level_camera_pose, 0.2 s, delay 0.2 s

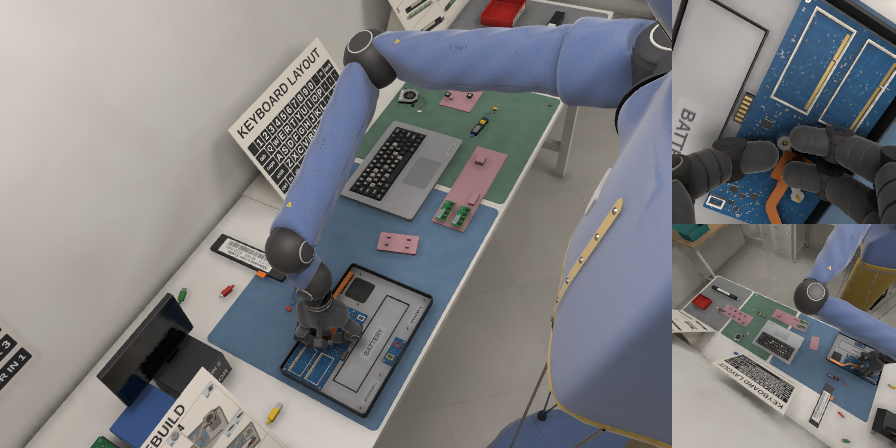R -189 1216 670, -2 100 5, -99 -3 14, 5, tips 0 -16 159, 15 14 161, -15 10 159. Base. Camera 1239, -11 77 63, 99 14 0
R453804418498600505401497514005t500500500i500500500m500500500 B500500500

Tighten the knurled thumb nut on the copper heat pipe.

R453804417498600505401498514012t500498500i500503499m500506501
